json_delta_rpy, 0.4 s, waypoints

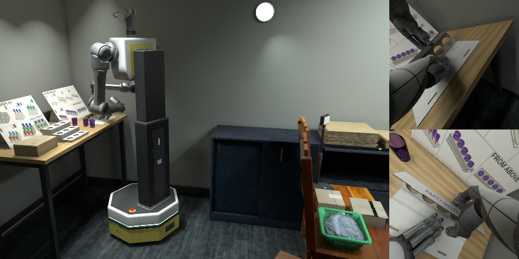R 604 -76 68, -43 -22 -87, 78 39 -49, 57, tips 13 16 134, 26 90 136, 7 90 136, -11 44 71. L 457 -86 -14, 3 -7 -100, -100 6 -3, 40, tips 30 -105 101, 29 -155 105, 5 -166 109, -19 -156 106. Base. Camera -1585 1520 665, 56 -78 -28, -81 -59 1

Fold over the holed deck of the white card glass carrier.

{"right": {"position": {"x": -34.3, "y": -17.1, "z": 9.6}, "rotation": {"roll": -0.2, "pitch": 0.8, "yaw": 0.1}, "grip": 0.39, "thumb": {"thumb_x": -0.2, "thumb_y": -0.1, "thumb_z": 0.0}, "index": {"index_x": -1.3, "index_y": -7.2, "index_z": -1.0}, "middle": {"middle_x": 0.0, "middle_y": -7.4, "middle_z": -1.5}, "ring": {"ring_x": 0.0, "ring_y": 0.2, "ring_z": 0.1}}, "left": {"position": {"x": -3.4, "y": 2.8, "z": -11.5}, "rotation": {"roll": 0.2, "pitch": 4.8, "yaw": 0.2}, "grip": 0.24, "thumb": {"thumb_x": -0.4, "thumb_y": 0.4, "thumb_z": 0.5}, "index": {"index_x": -0.3, "index_y": -0.2, "index_z": -0.2}, "middle": {"middle_x": -1.0, "middle_y": 24.1, "middle_z": 20.9}, "ring": {"ring_x": -1.0, "ring_y": -0.4, "ring_z": -0.1}}}
